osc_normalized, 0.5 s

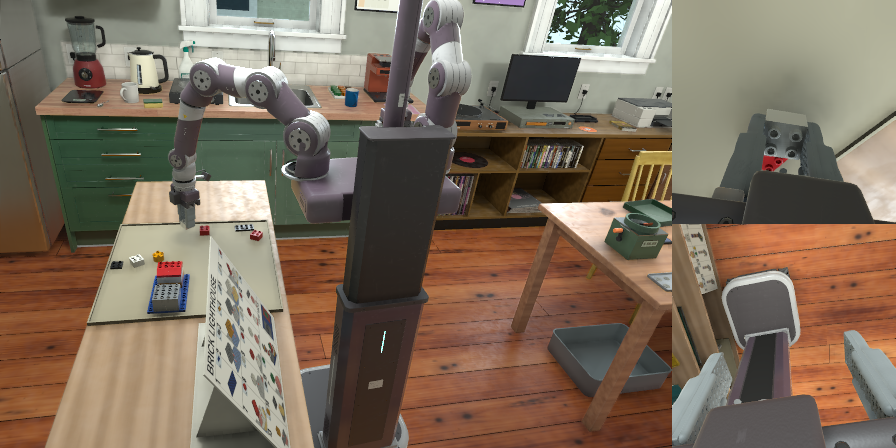R 304 -172 303, 0 0 -100, 0 -100 0, 94. L 283 515 69, 1 1 -100, 88 48 2, 30. Base. Camera -1124 496 866, 82 -28 -50, -28 -96 8

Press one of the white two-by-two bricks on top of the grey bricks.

[-0.003, 0.001, 0.001, 0.000, 0.000, 0.000, -1.00, -0.684, 0.125, 0.193, 0.003, 0.013, -0.322, 1.00, 0.000, 0.000, 0.000]
